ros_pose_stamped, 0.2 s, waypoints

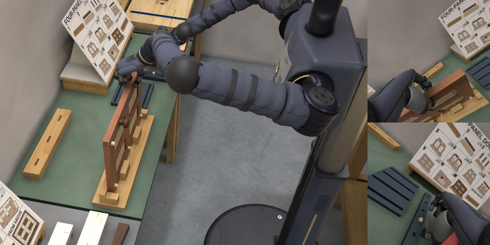R 557 -446 879, 8 0 -100, 99 -8 8, 13, tips 18 27 107, 18 66 108, 6 43 74, -10 40 66, -21 39 60. L 585 -69 1102, 0 0 -100, -100 9 0, 14, tips 15 -30 124, 23 -59 126, 7 -59 125, -10 -43 56, -22 -42 51. Camera 353 1106 2125, 3 -71 -71, -99 -9 5
right_pose: {position: {x: 0.5572, y: -0.4465, z: 0.8791}, orientation: {x: 0.735, y: 0.677, z: 0.029, w: 0.029}}
right_gripper: {position: 0.0125}
right_thumb: {thumb_x: 0.0175, thumb_y: 0.0273, thumb_z: 0.1069}
right_index: {index_x: 0.0176, index_y: 0.0662, index_z: 0.1081}
right_middle: {middle_x: 0.0063, middle_y: 0.0434, middle_z: 0.0744}
right_ring: {ring_x: -0.0098, ring_y: 0.0402, ring_z: 0.0659}
right_little: {little_x: -0.0214, little_y: 0.0389, little_z: 0.0596}
left_pose: {position: {x: 0.5848, y: -0.0694, z: 1.1017}, orientation: {x: -0.675, y: 0.738, z: -0.001, w: 0.002}}
left_gripper: {position: 0.0139}
left_thumb: {thumb_x: 0.0154, thumb_y: -0.0303, thumb_z: 0.1242}
left_index: {index_x: 0.0230, index_y: -0.0589, index_z: 0.1256}
left_middle: {middle_x: 0.0066, middle_y: -0.0595, middle_z: 0.1249}
left_ring: {ring_x: -0.0101, ring_y: -0.0433, ring_z: 0.0557}
left_little: {little_x: -0.0218, little_y: -0.0416, little_z: 0.0512}

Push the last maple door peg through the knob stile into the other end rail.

right_pose: {position: {x: 0.5560, y: -0.4463, z: 0.8658}, orientation: {x: 0.735, y: 0.677, z: 0.028, w: 0.031}}
right_gripper: {position: 0.0126}
right_thumb: {thumb_x: 0.0176, thumb_y: 0.0274, thumb_z: 0.1069}
right_middle: {middle_x: 0.0063, middle_y: 0.0434, middle_z: 0.0745}
right_ring: {ring_x: -0.0099, ring_y: 0.0406, ring_z: 0.0658}
right_little: {little_x: -0.0212, little_y: 0.0389, little_z: 0.0597}
left_pose: {position: {x: 0.5842, y: -0.0690, z: 1.1019}, orientation: {x: -0.675, y: 0.738, z: 0.000, w: 0.001}}
left_gripper: {position: 0.0000}
left_thumb: {thumb_x: 0.0184, thumb_y: -0.0479, thumb_z: 0.1185}
left_index: {index_x: 0.0213, index_y: -0.0477, index_z: 0.1216}
left_middle: {middle_x: 0.0055, middle_y: -0.0529, middle_z: 0.1221}
left_ring: {ring_x: -0.0102, ring_y: -0.0436, ring_z: 0.0554}
left_little: {little_x: -0.0211, little_y: -0.0408, little_z: 0.0520}
